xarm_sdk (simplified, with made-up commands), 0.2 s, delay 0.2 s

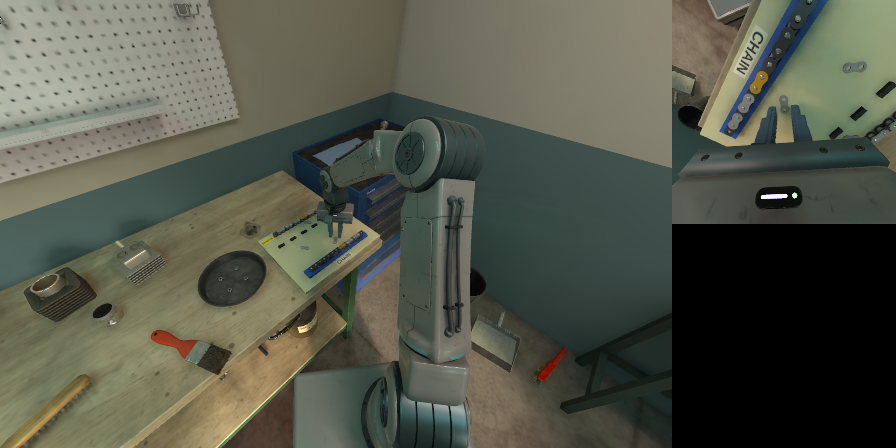R 565 81 51, 0 0 -100, 23 97 0, 19. Base. Camera 5 141 643, 71 -8 -70, -11 -99 0
arm.set_servo_cartesian([565.2, 80.7, 51.5, 179.9, 0.1, 166.7])
arm.set_gripper_position(147)
base.move(0.0, 0.0, 0.0)

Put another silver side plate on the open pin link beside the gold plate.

arm.set_servo_cartesian([565.2, 80.7, 27.7, 179.9, 0.1, 166.5])
